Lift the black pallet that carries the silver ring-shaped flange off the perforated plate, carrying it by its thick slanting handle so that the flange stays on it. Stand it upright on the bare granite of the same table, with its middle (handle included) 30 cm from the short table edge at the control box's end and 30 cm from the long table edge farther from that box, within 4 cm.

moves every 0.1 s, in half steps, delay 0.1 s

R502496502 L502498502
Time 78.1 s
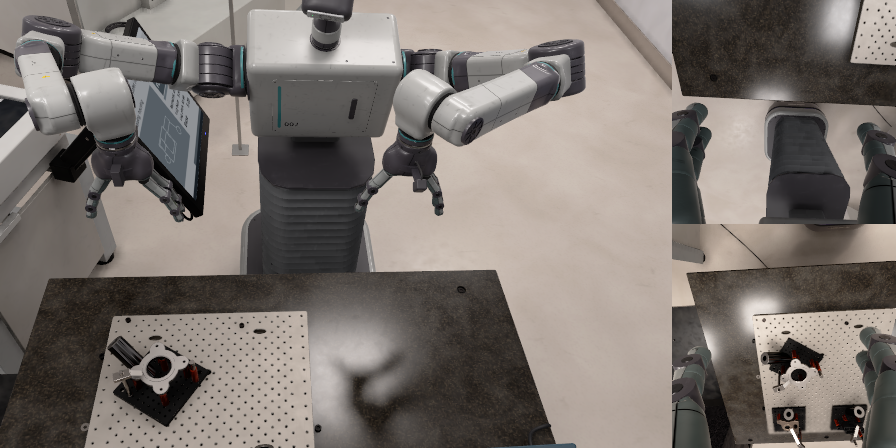C547 R424682420500600500600500508126t500425646i512574647m488574647e373649495 L542683434500600500400500492126t500575645i512426647m488426647e616639490

R502500502498498502500t500506500i500494500m500494500 L504496504
R500504500497494506500t500512500i500489500m500489500 L506496503
R500510500495488512500t500511500i500489500m500489500 L512496505
R502516498494484519500t500509499i500490499m500490499 L517496507
R501522494492478523500t500507500i500489500m500489500e509504483 L525494508
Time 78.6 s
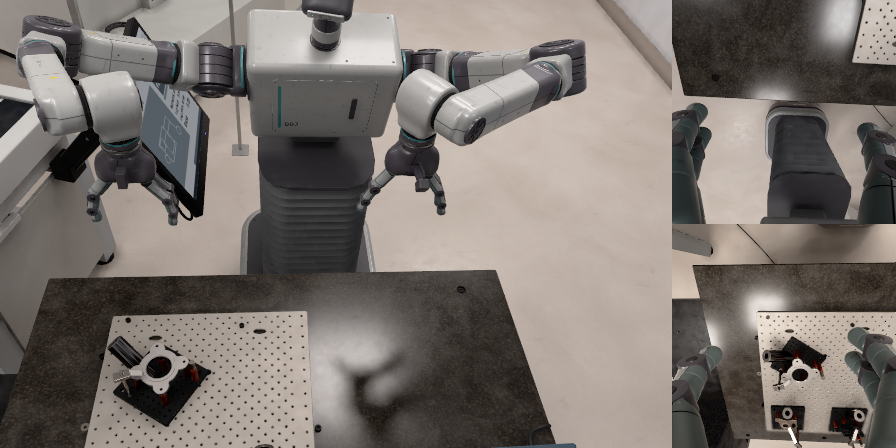C547 R424684419494600497599506514109t500437646i512562647m488562647e373649495 L543683434500600500400500492126t500575645i512426647m488426647e617640491

R501524492492476525500t500506500i500489500m500489500e508508481 L529494510
R499528492490476525500t500506500i500488500m500488500 L535494511
R499528494488474527500t500506500i500489500m500489500 L537492513
R499526494488474527500t500507500i500489500m500489500 L543490514
R499526494490476527500t500508500i500489500m500489500 L545492514
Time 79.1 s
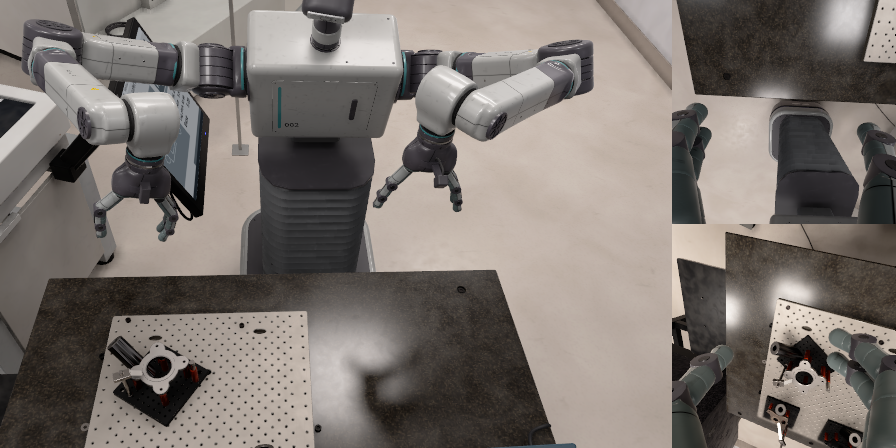C547 R423692417473595485589530533082t500446646i512545647m488545647e374650493 L552682436500600500400500492126t500575645i512426647m488426647e622641495

R499528494490476527500t500509500i500495500m500495500 L549492514e526508524
R499528492490474525500t500509500i500495500m500495500 L551492514e528510526
R497528492490474525500t500509500 L554490515e528510528
R497528494490474525500t500498500i500499500m500499500e501514488 L554492517
R497530494490476527500t500507499i500492499m500492499e499520486 L554492517
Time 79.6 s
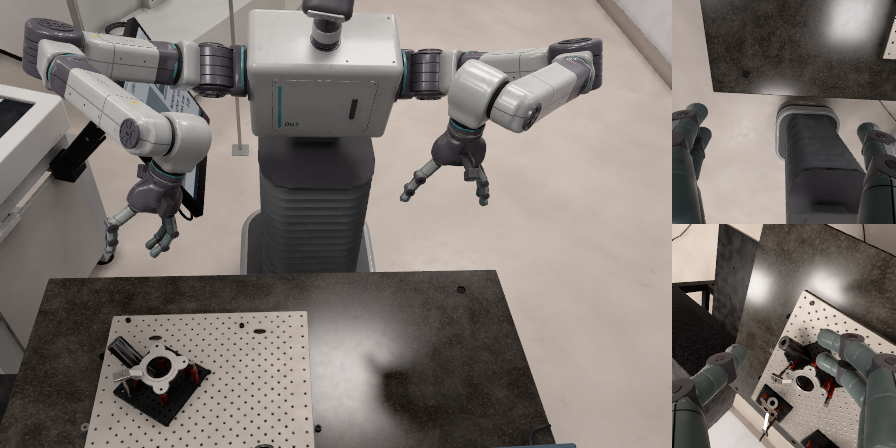C547 R422700414457585469570553548061t500459646i512537647m488537647e375649492 L565680439500600500400500492126t500575645i512426647m488426647e630644502

R497530492490476525500t500503500i500499500m500499500e501512490 L556490515
R497532490490474527500t500505500 L558490515
R497528492488474527500i500503500m500503500 L556490515
R497530492488476525500 L554490517
R495530490490476525500e497522490 L552490516
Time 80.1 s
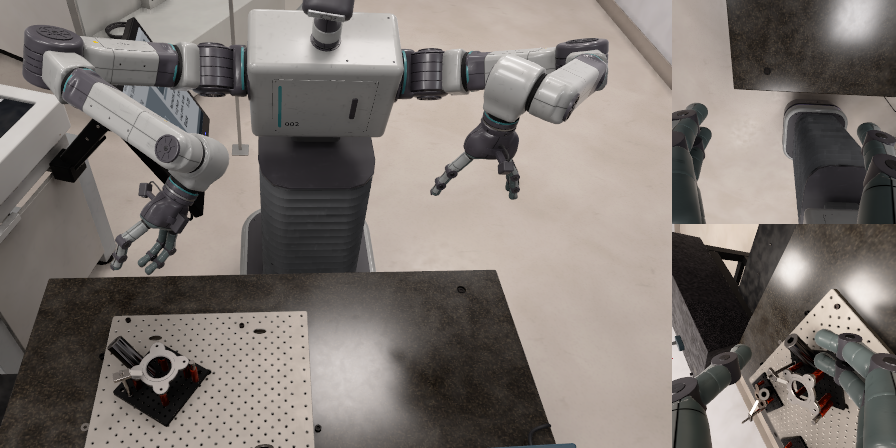C547 R421708410447569451542572555056t500463646i512535647m488535647e374652491 L580679443500600500400500492126t500575645i512426647m488426647e638648511

R495532490490474525500e497526490 L549490514
R495534490490474527500e497518492 L547492514
R495530488490476525500e501512492 L543492514
R495532488490476525500e501510492 L543492512
R495536486490476525500 L539494511
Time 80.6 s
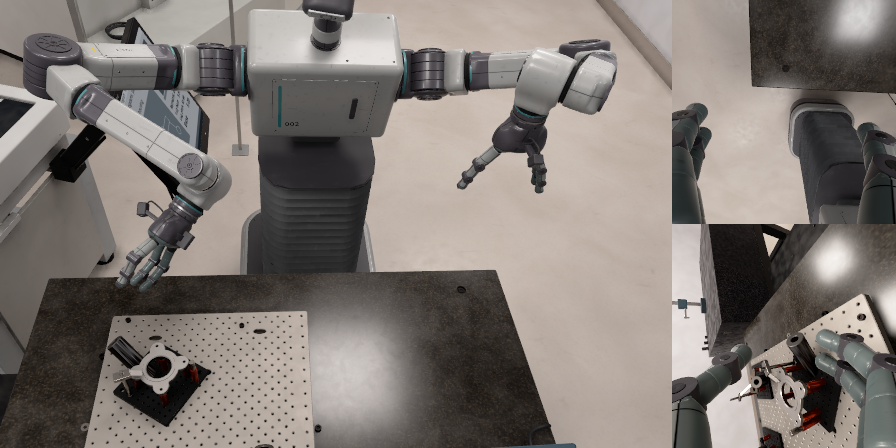C547 R420717407446552434512583555056t500463646i512536646m488536646e373657490 L592677446500600500400500492126t500575645i512426647m488426647e643652518

R495534484490474527500 L533492511
R494536482490474525500 L527494510
R494536480490476523500 L523494508
R496532482492482519500 L515494507
R497524486495486514500 L510494505
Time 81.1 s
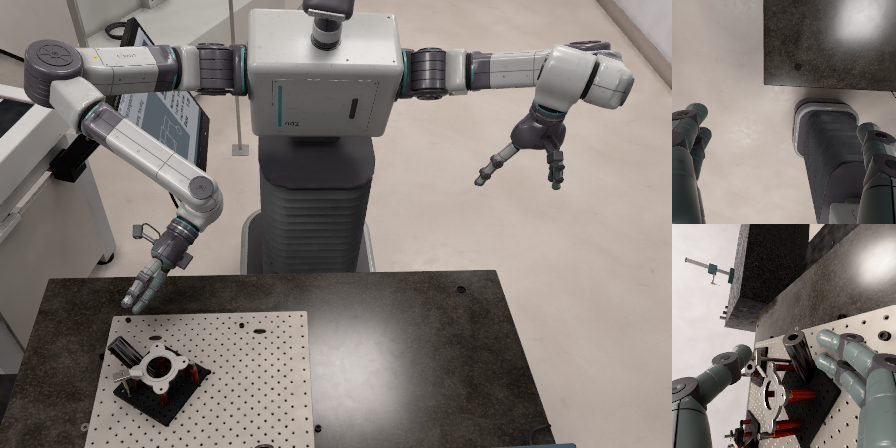C547 R419726401453534419481586547056t500463646i512536646m488536646e373660488 L600676448500600500400500492126t500575645i512426647m488426647e645655522

R499512492497492508500
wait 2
R498496502
L500498502
R498496502
R498494502 L500496504
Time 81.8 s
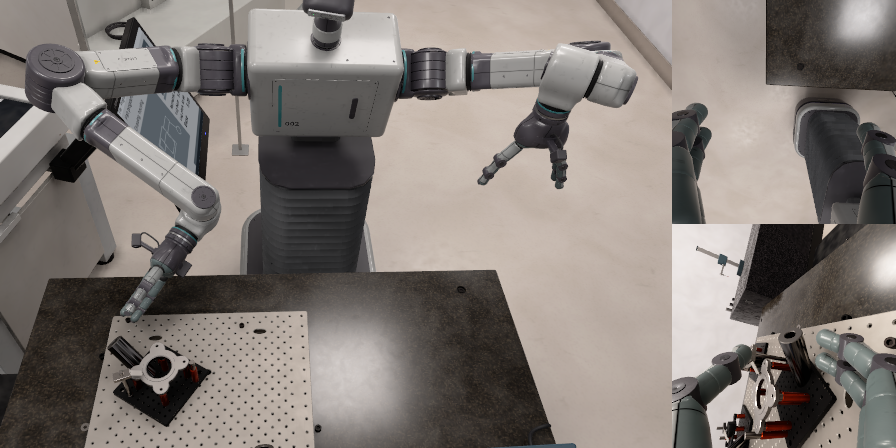C547 R419729399455530416475586544056t500463646i512536646m488536646e373661487 L601676448500600500400500492126t500575645i512426647m488426647e646655522

R498494502
hold
hold
R497504494
R497510484
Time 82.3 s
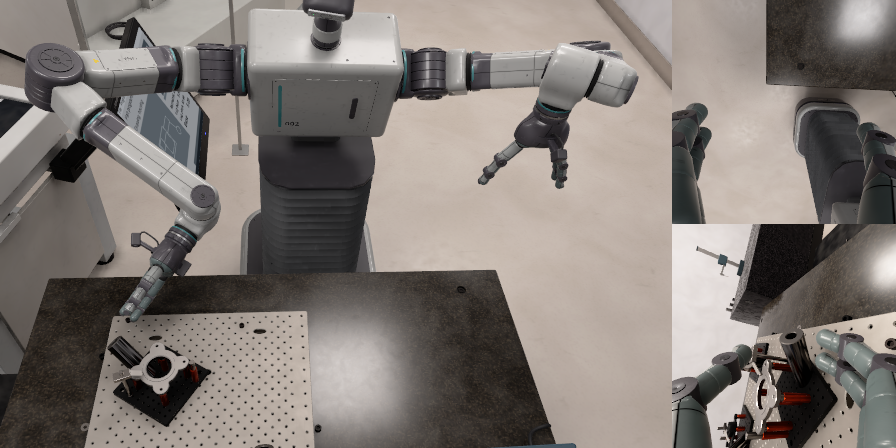C547 R418729399455530416475586544056t500463646i512536646m488536646e373661487 L601676449500600500400500492126t500575645i512426647m488426647e646655522

R498518472
R497524462
R497528460
R497524462
R495518470
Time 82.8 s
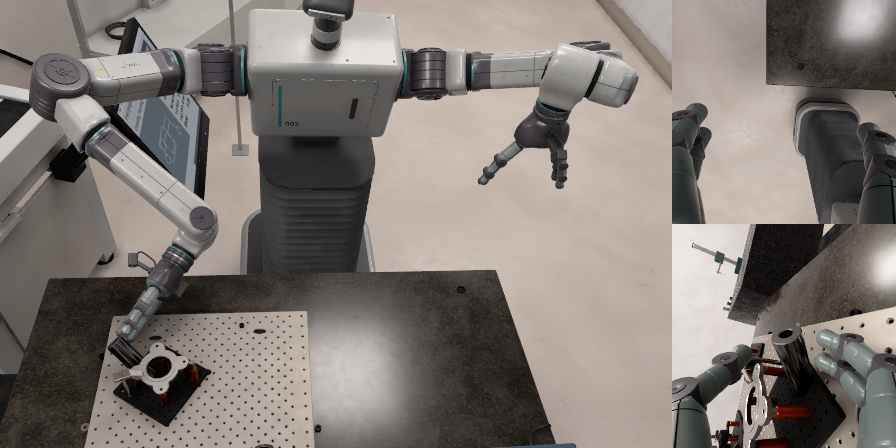C547 R418735390455530416475586544056t500463646i512536646m488536646e377663482 L601676449500600500400500492126t500575645i512426647m488426647e646655522

R496512478t500503500i500497500m500497500 L498496504
R497508486t500505500i500495500m500495500
R499504490t500505500
R499502494t500506500i500495500m500495500
Rt500506500i500495500m500495500
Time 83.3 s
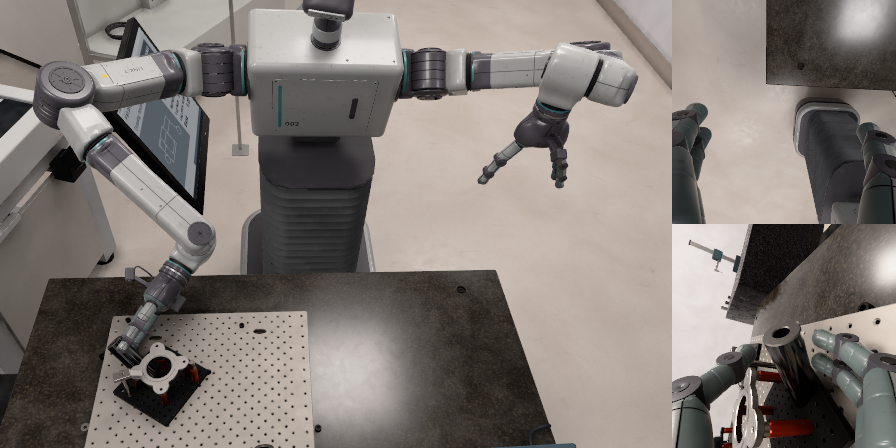C547 R417738385455530416475586544048t500467646i512532647m488532647e380665478 L601676449500600500400500492126t500575645i512426647m488426647e646655523

Rt500506500i500495500m500495500
Rt500506500i500495500m500501500
Rt500506500i500495500m500501500
Rt500506500i500495500
Rt500506500i500495500
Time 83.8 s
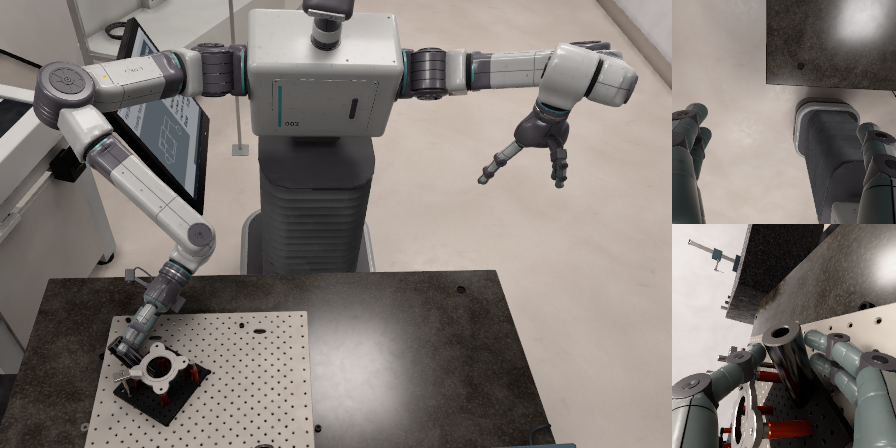C547 R417739385455530416475586544035t500476646i512525647m488531647e380665478 L601676449500600500400500492126t500575645i512426647m488426647e646655523

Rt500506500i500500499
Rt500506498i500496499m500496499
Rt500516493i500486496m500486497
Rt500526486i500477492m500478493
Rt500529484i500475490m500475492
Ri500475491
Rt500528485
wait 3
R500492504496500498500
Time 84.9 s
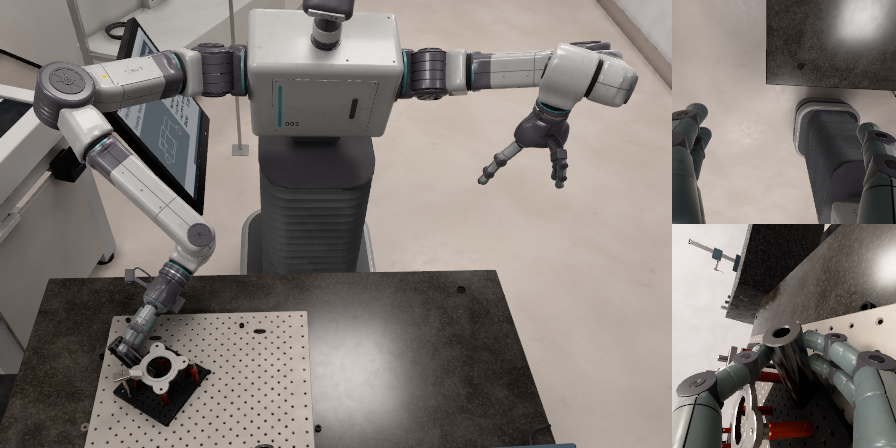C547 R417739385455530416474586544027t500482645i512523646m488529646e380665478 L601676449500600500400500492126t500575645i512426647m488426647e646655523

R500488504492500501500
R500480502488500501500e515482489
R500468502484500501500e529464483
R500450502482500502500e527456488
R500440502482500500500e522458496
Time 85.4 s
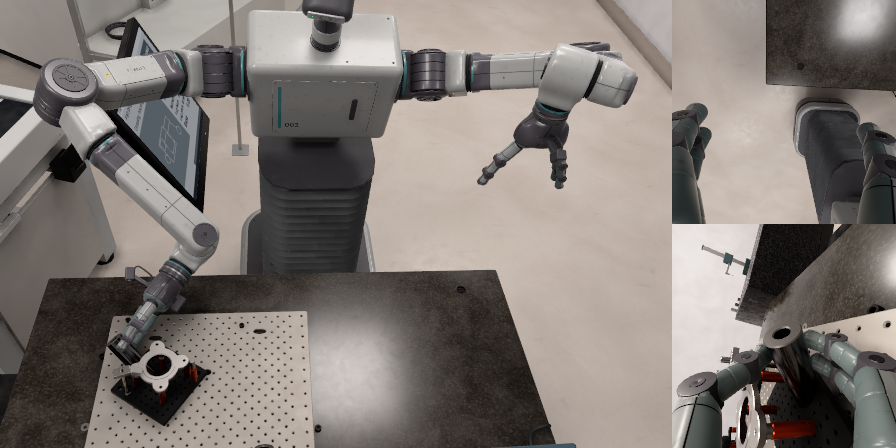C547 R417736385455523414473588538027t500483644i512523646m488530646e382662477 L601676448500600500400500492126t500575645i512426647m488426647e646656522

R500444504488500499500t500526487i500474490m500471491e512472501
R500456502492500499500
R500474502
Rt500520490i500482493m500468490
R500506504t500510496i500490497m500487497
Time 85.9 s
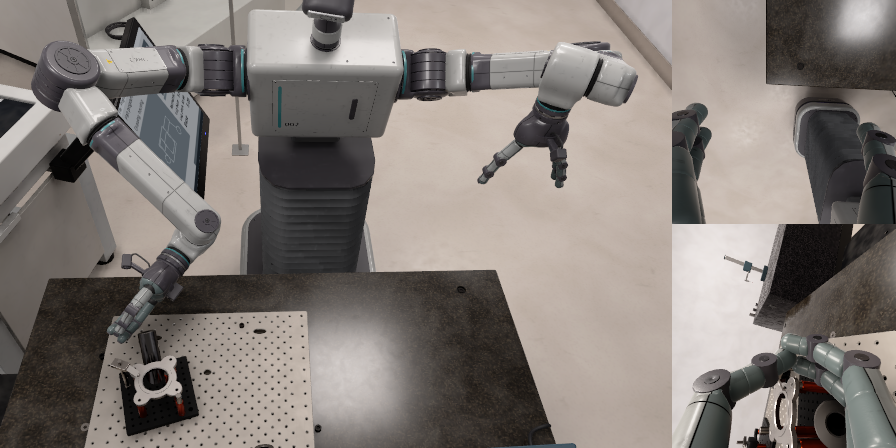C547 R417725385455516412472591531000t500503636i512506641m488510641e383654479 L601675449500600500400500492126t500575645i512426647m488426647e646656522

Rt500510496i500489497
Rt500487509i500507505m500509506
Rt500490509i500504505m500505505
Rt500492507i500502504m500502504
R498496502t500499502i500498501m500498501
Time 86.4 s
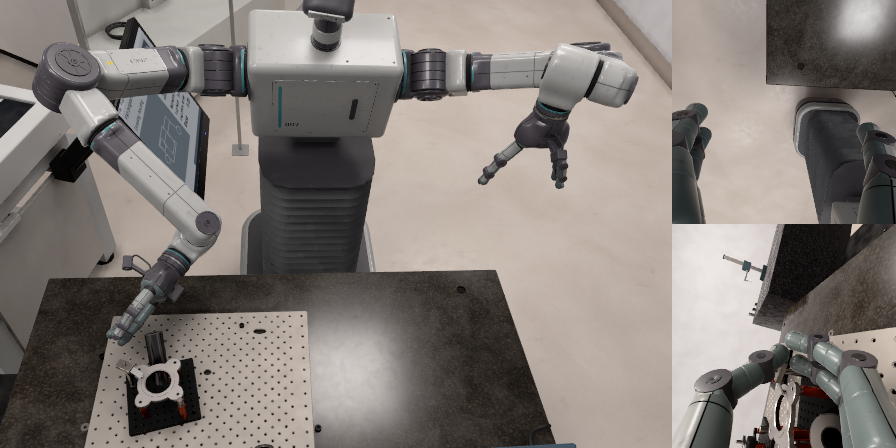C547 R417726385455516412473591531000t500494644i512510646m488513646e384655478 L601676449500600500400500492126t500575645i512426647m488426647e646656522

R501496506t500491500i500504500m500501500
R508496517502498496500t500486500i500511500m500508500
R519496534503494492500t500481500i500516500m500514500
R529494554505492488500t500481500i500518500m500517500e466520527
R540498565507488483500t500484500i500517500m500516500e449542539
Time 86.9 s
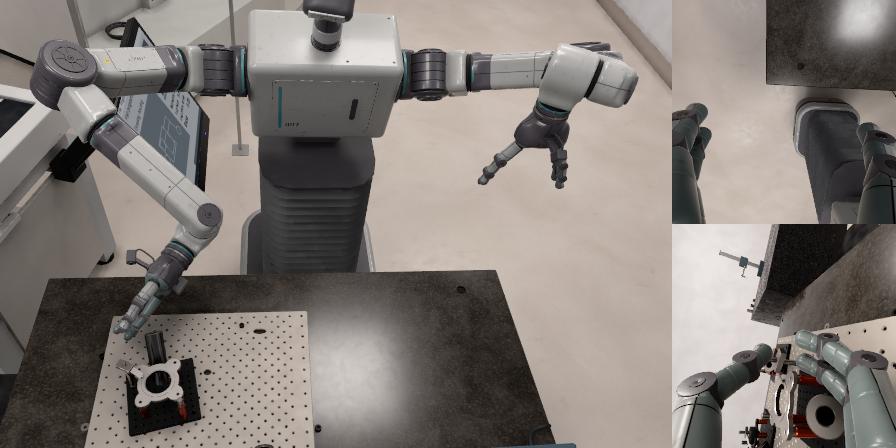C547 R420726390458520411475592532025t500478645i512520647m488521647e382655480 L601676449500600500400500492126t500575645i512426647m488426647e646656522

R546510562510486479500e455546534
R548518550510484477500i500506500e466540527
R541520531508486481500e479532514
R528520518507490487500e490524505 L500500502
R512510505
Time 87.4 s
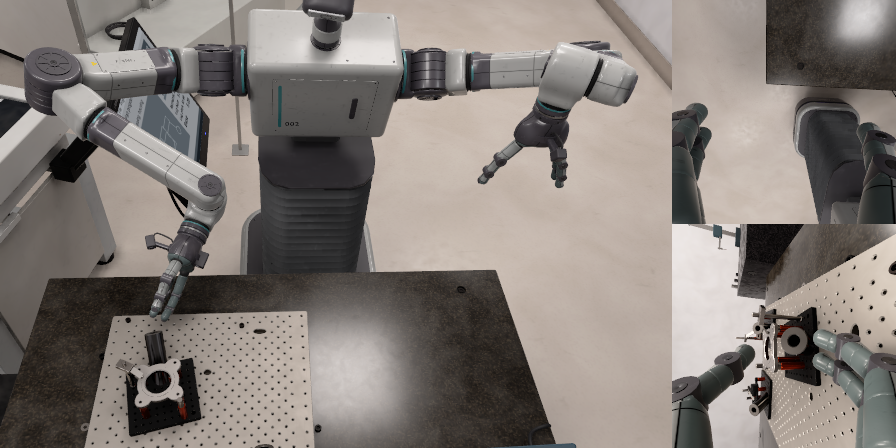C547 R432730402473533409487592537052t500465646i512534647m488534647e371665489 L601676449500600500400500492126t500575645i512426647m488426647e646656522

R504500502500498498500
hold
hold
hold
hold
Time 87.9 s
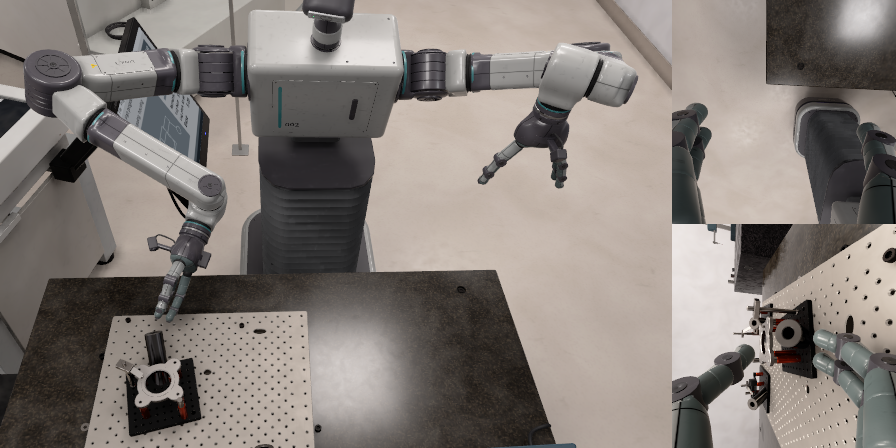C547 R433731402475534409488592537052t500465646i512534647m488534647e371666489 L601676449500600500400500492126t500575645i512426647m488426647e646656522

hold
hold
R500498502
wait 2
R499502494
R497506484
R496514472
R493516464
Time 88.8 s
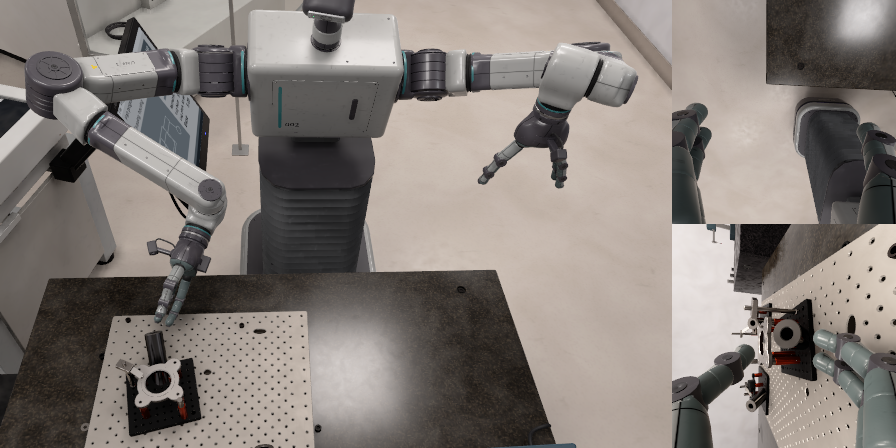C547 R433733399475534409488592537052t500465646i512534647m488534647e372666488 L601676449500600500400500492126t500575645i512426647m488426647e646656522

R495518462e518500474
R495518464e524494472
R496514472e524490474
R496510480t500503500i500497500m500497500e518494480
R499504486t500505500i500495500m500495500e515496485
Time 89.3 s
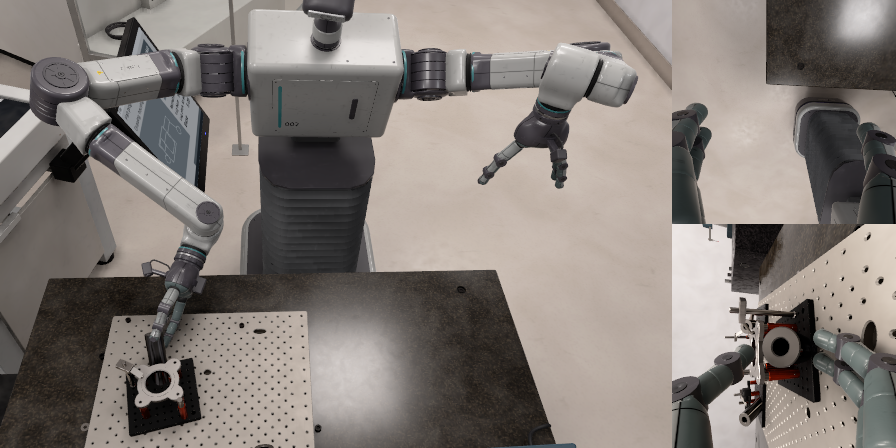C547 R432738390475534409488592537052t500465646i512534647m488534647e376665482 L601676449500600500400500492126t500575645i512426647m488426647e646656522

R497504490t500505500i500495500m500495500e513498487
R498502496t500505500i500495500m500495500e507498491
Rt500505500i500495500m500495500e505500494
Rt500505500i500495500m500495500
Rt500505500i500495500m500499500
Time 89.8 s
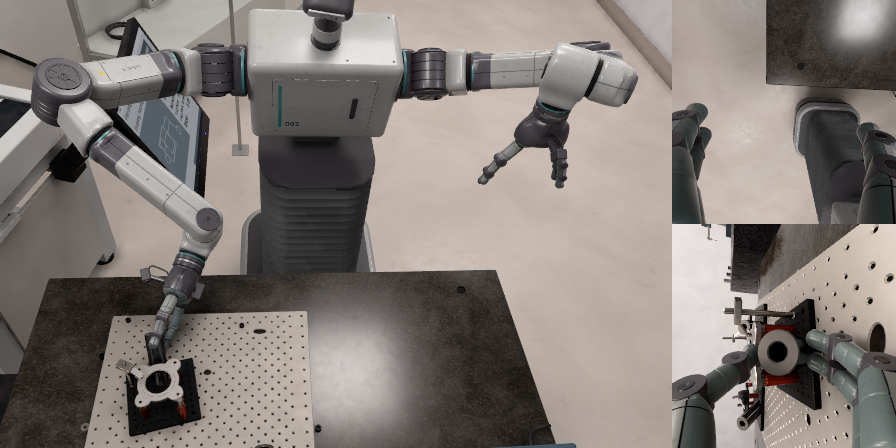C547 R431739388475534409488592537038t500473646i512526647m488528647e378665480 L601676449500600500400500492126t500575645i512426647m488426647e646656523

Rt500505500i500495500
Rt500505500i500495500
R500496500t500505500i500499500
Rt500501499i500498499m500498499
Rt500511495i500489496m500489497
Rt500522490i500479493m500480494
Rt500529486i500474490m500474492
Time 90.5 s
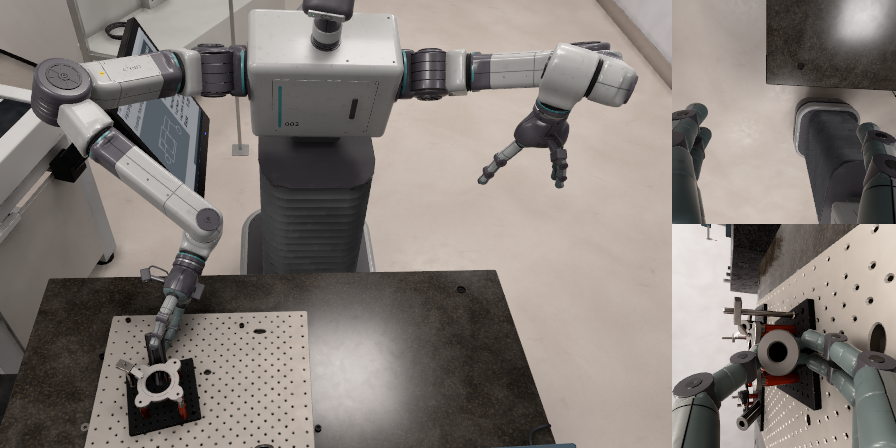C547 R431739388475534409488592538028t500480645i512523646m488527646e378665480 L601676449500600500400500492126t500575645i512426647m488426647e646656522

Rt500528486m500476492
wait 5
R500490502498500498500
R500482502496500498500
R500472502494500499500
R500462502492500499500
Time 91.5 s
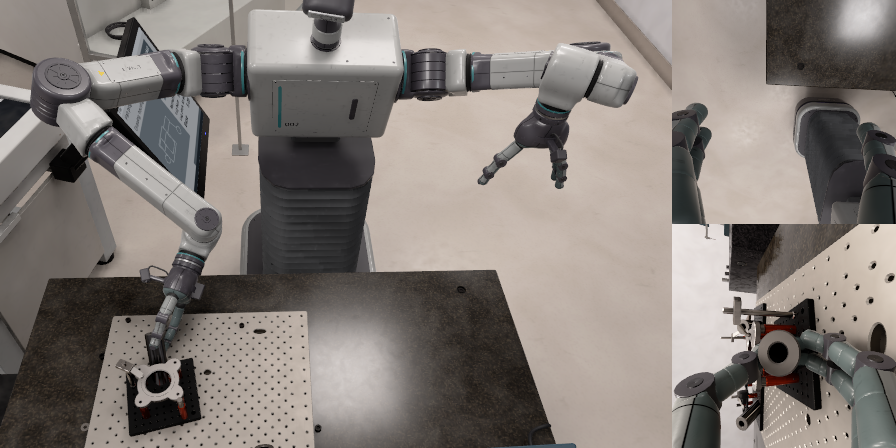C547 R431739388476535409488592538026t500481644i512522646m488526646e377665481 L601676449500600500400500492126t500575645i512426647m488426647e646656522

R500450504492500497500
R500444504
R500446504492500499500e489502515
R500458502e489508509
R500476502
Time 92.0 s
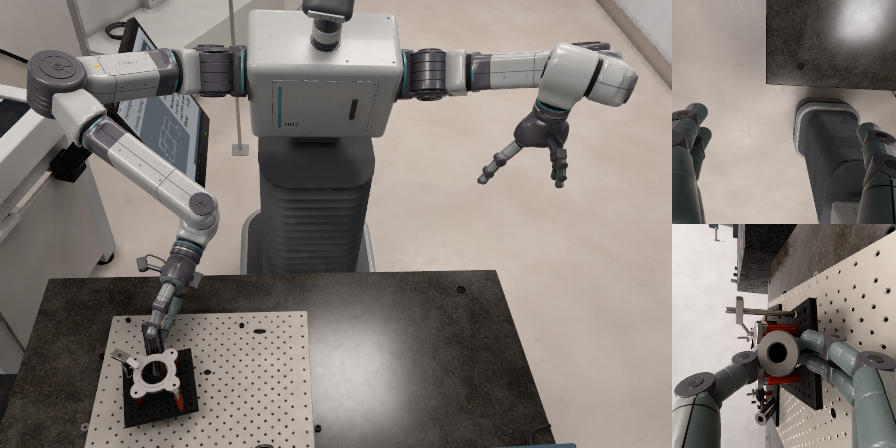C547 R431729388476532408489593535027t500481644i512522646m488527646e374663485 L601676449500600500400500492126t500575645i512426647m488426647e646656523

hold
hold
hold
R498492504494500499500
hold
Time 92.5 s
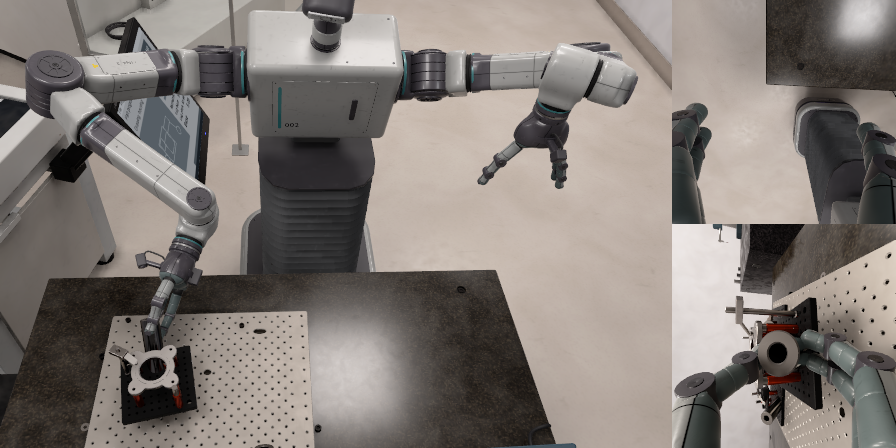C547 R431727388476532408489593535027t500481644i512522646m488527646e373664486 L601676449500600500400500492126t500575645i512426647m488426647e646656522

R504492504
R516492505
R530492503
R545490504
R561488505
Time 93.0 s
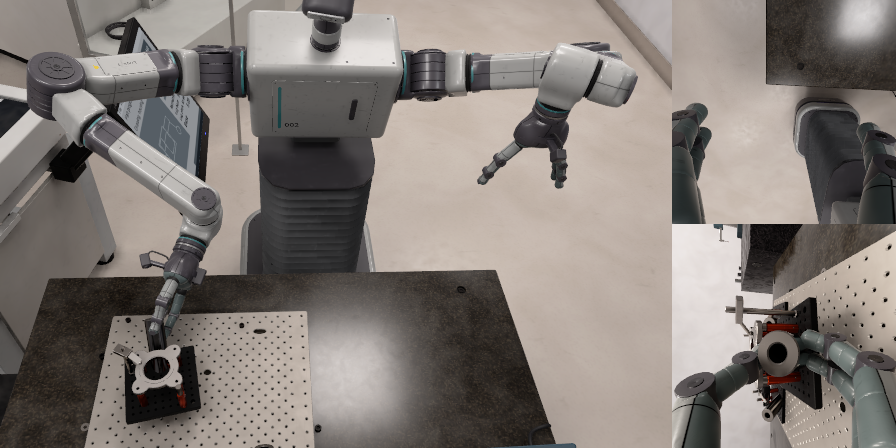C547 R434727388476531408490593534027t500481644i512523646m488527646e375664484 L601676449500600500400500492126t500575645i512426647m488426647e646656522

R577490505e561488441
R589492506e573486436
R595490506e579490437
R597488508
R599490508
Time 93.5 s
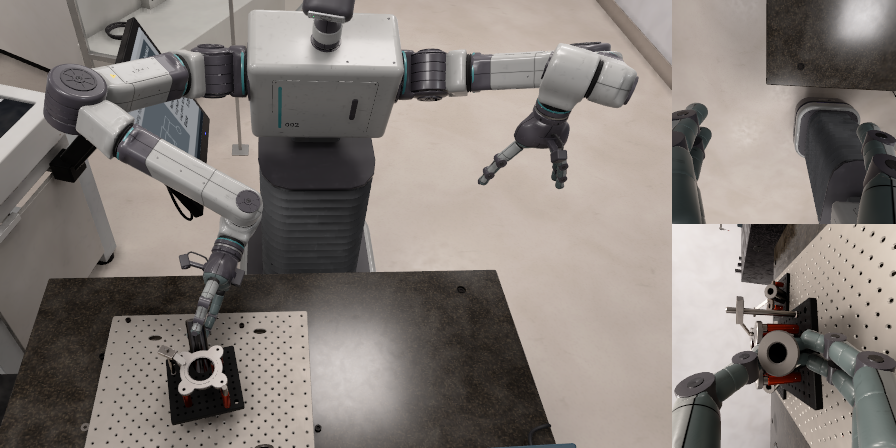C547 R454726389476531408489593534027t500481644i512523646m488527646e390660470 L601676448500600500400500492126t500575645i512426647m488426647e646655523

R599492506e588508448
R599490506494500499500e590506454
R599490508e591510460
R599486508e589512466
R597488508e592514472
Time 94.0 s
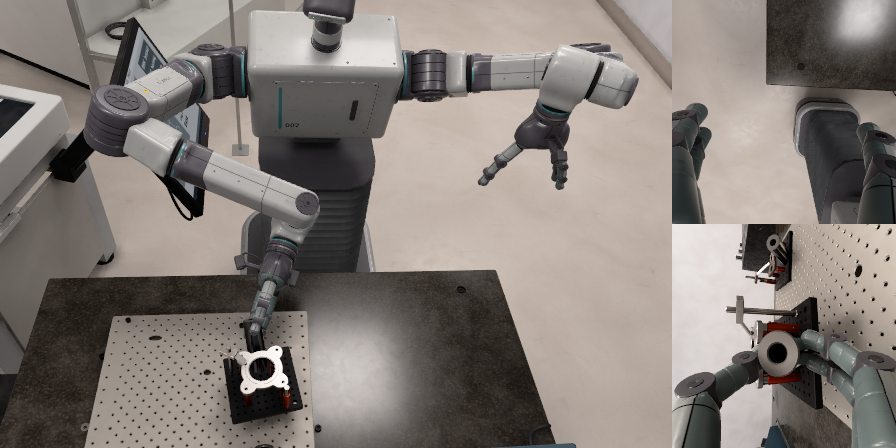C547 R480726389476531408490594534027t500481644i512523646m488527646e412662458 L602676448500600500400500492126t500575645i512426647m488426647e646656523

R595492508e599502479
R597488506e607488489
R599492508e602502491
R597490506e590518494
R597492506e597512502
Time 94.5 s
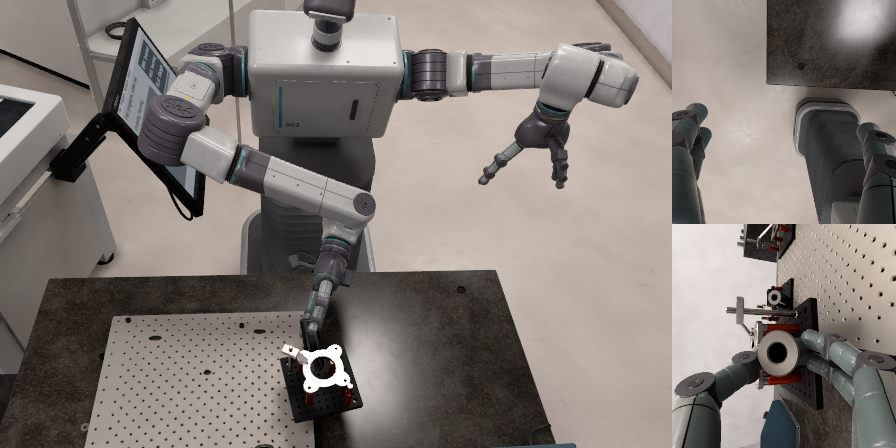C547 R507725391476530408490594533027t500481644i512523646m488527646e438662453 L602676449500600500400500492126t500575645i512426647m488426647e646656523

R595492506e603500511
R597492508e602510515
R591508508e590532514
R573526506e575544514
R549546506e557552509 L496498502
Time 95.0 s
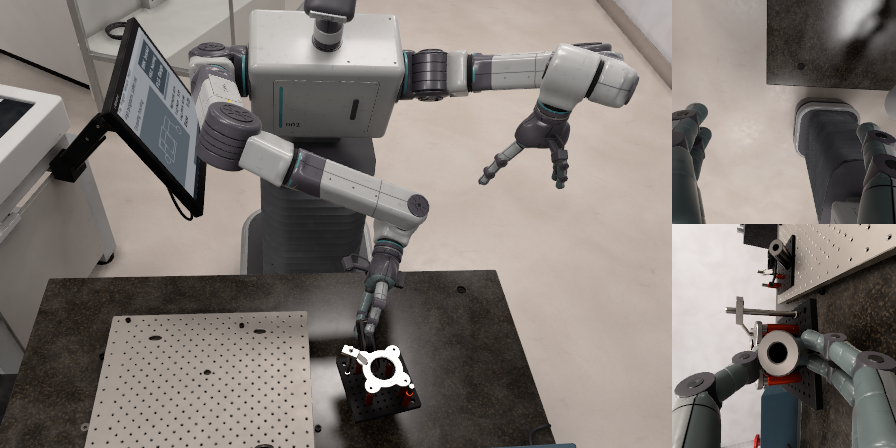C547 R533726391475530408490594534027t500481644i512523646m488527646e462665456 L602676449500600500400500492126t500575645i512426647m488426647e646655523

R520552502e535546505
R500546502498500500500e518536502
R494532503500500500500e510526501
R496522504e508522501
R498516504498498500500e508520501
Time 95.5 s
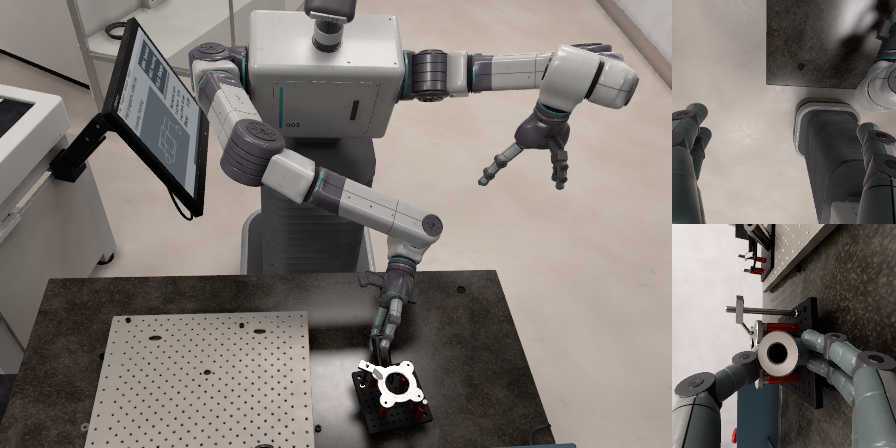C547 R539739391475532408489593535027t500481644i512523646m488527646e471674457 L601676448500600500400500492126t500575645i512426647m488426647e646656522

R498512504498498500500e506516501
R496508502498500500500e506514501
R498504502e506514501
R498498502498500498500e506510501
Re504506502
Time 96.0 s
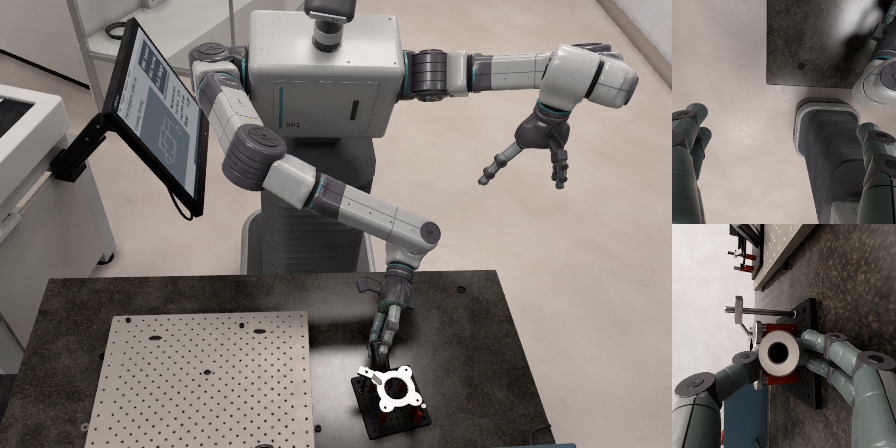C547 R539744392476533409488592537027t500481644i512523646m488527646e472678457 L602676449500600500400500492126t500575645i512426647m488426647e646656522

hold
hold
R498498502502500500500t500514495i500486496m500487497
Rt500501500i500500501m500500501
Rt500499500i500501500m500501500
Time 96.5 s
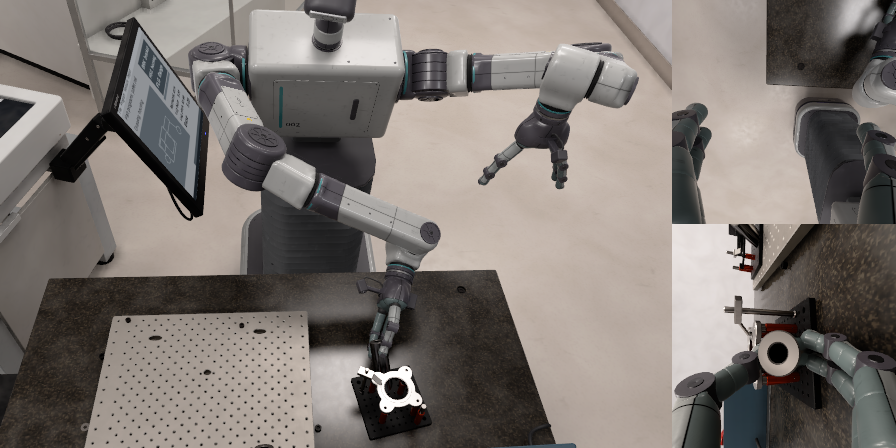C547 R539744391476534409489592538027t500481645i512523646m488527646e471677457 L602676449500600500400500492126t500575645i512426647m488426647e646656522

R498498502498500500500t500499500i500501500m500502500
Rt500499499i500501499m500502499
Rt500498500i500502500m500502500
Rt500490500i500506500m500506500
Rt500489500i500506500m500504500
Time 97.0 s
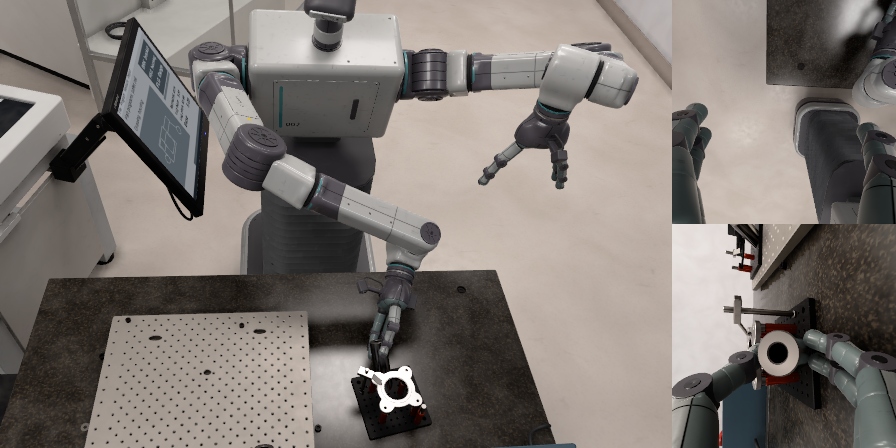C547 R539744391476534409488592538033t500478645i512526647m488530646e471678457 L602676449500600500400500492126t500575645i512426647m488426647e646656522

Rt500492500i500504500m500502500
Rt500497500
R499494506t500495501i500505500m500505501
R499490512t500494501i500506500m500508501
R500484520m500509500
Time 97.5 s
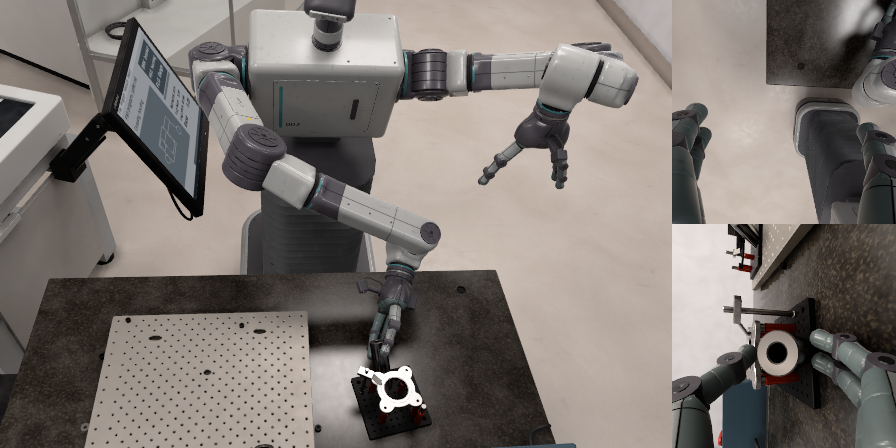C547 R539744392476534409488592537048t500467645i512531647m488533646e471678457 L602676449500600500400500492126t500575645i512426647m488426647e646656522

R500482526t500497500
R501476532m500501500
R502468542i500501500m500497500
R502456550m500496500
R503442558
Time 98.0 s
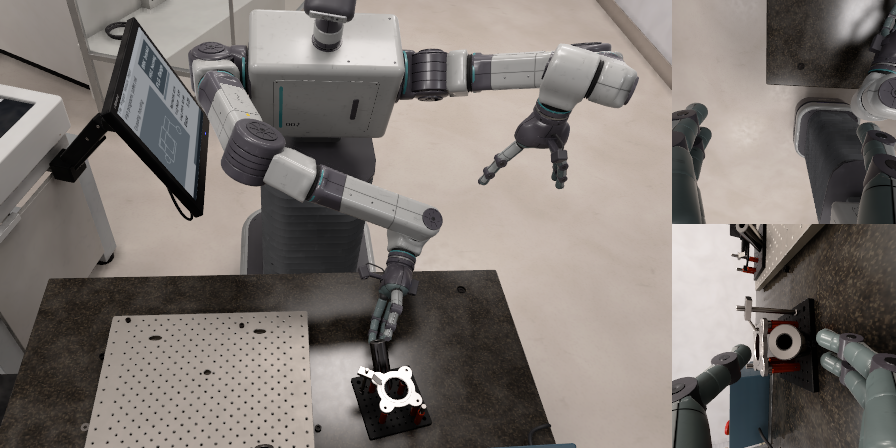C547 R540740399476534409488592537059t500462646i512536647m488540647e471674457 L602676449500600500400500492126t500575645i512426647m488426647e646656522

R503428558
R503422554
R504426546
R503434540
R503444532e507468511
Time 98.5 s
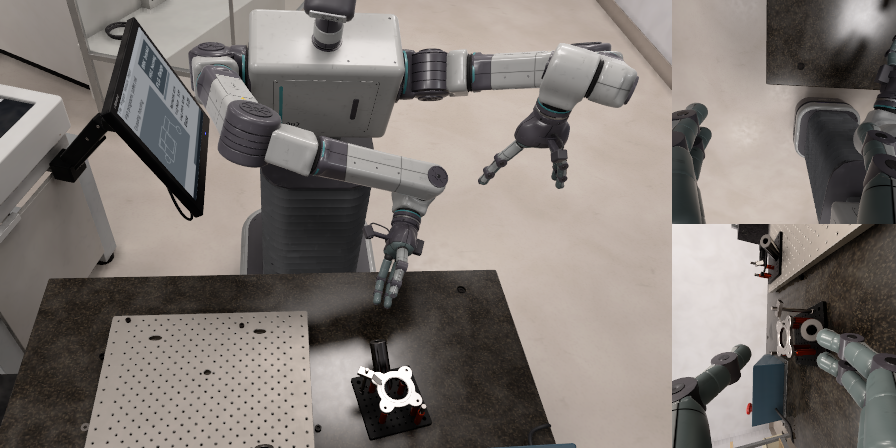C547 R541723413476534409488592537058t500462646i512537647m488538647e470664458 L602676449500600500400500492126t500575645i512426647m488426647e646656522

R500462522e507470511
R499476514e509482509
Re504494504
hold
hold
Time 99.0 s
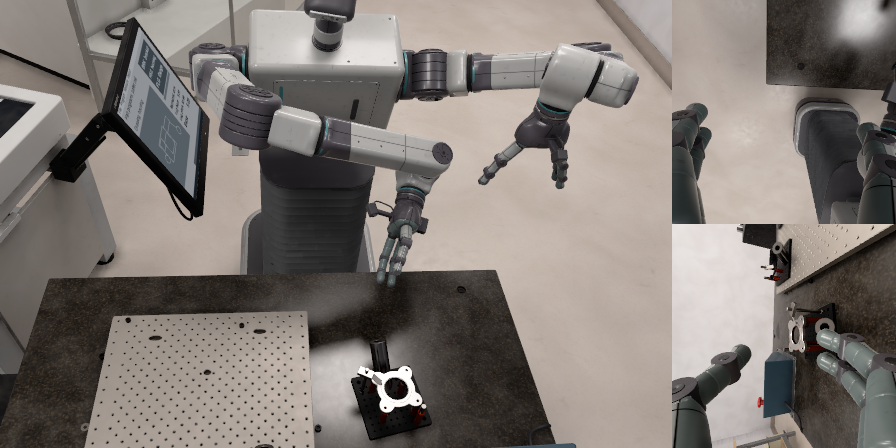C547 R542714418476534409488592537058t500462646i512537647m488538647e470657460 L602676449500600500400500492126t500575645i512426647m488426647e646656522

hold
hold
hold
R496496502
hold
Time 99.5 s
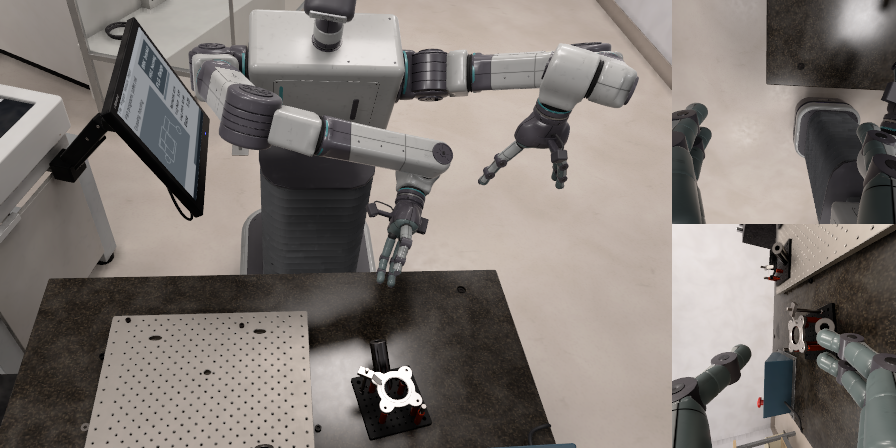C547 R542714418476534409488592537058t500462646i512537647m488538647e470657460 L602676449500600500400500492126t500575645i512426647m488426647e646656522

hold
hold
R498496502
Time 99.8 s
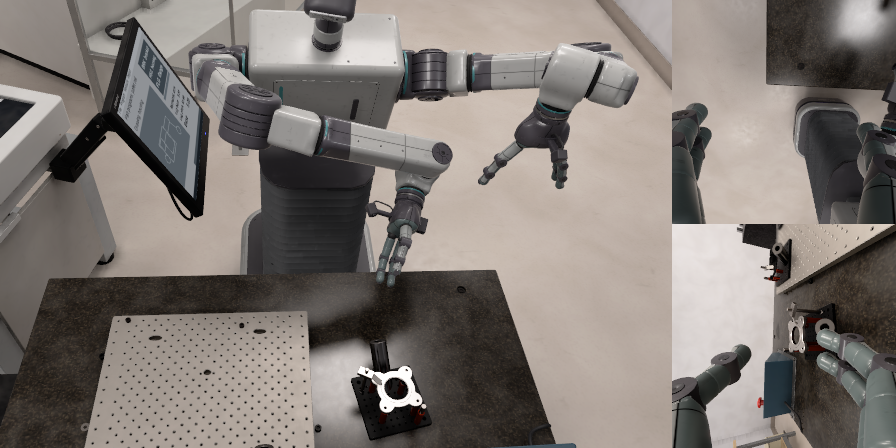C547 R542714418476534409488592537058t500462646i512537647m488538647e470657460 L602676449500600500400500492126t500575645i512426647m488426647e646656522

done
